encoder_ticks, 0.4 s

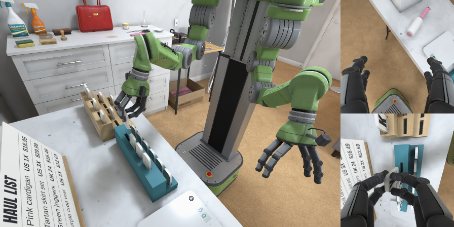R joints -23 27 53 39 37 -128 -109, 651 4 195, 31 -3 -95, -94 10 -31, 3, tips 19 -25 148, 18 -7 134, -18 -8 133, -18 -27 148. L joints 41 -28 78 81 134 129 -128, 421 490 187, 37 31 -88, 74 -67 8, 126, tips 18 74 147, 18 -74 147, -18 -74 147, -18 74 147. Torso joints 618. Base. Camera 895 496 611, -54 -59 -60, -77 64 6
1787,2353,2652,2490,2469,592,812,3,19,-25,148,18,-7,134,-18,-8,133,-18,-27,148,2514,1731,2934,2970,3578,3510,596,126,18,74,147,18,-74,147,-18,-74,147,-18,74,147,618,0,0,2048

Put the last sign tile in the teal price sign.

1788,2339,2648,2505,2461,607,795,0,19,-22,147,18,-10,131,-18,-9,132,-18,-26,147,2514,1731,2934,2970,3578,3510,596,126,18,74,147,18,-74,147,-18,-74,147,-18,74,147,618,0,0,2048
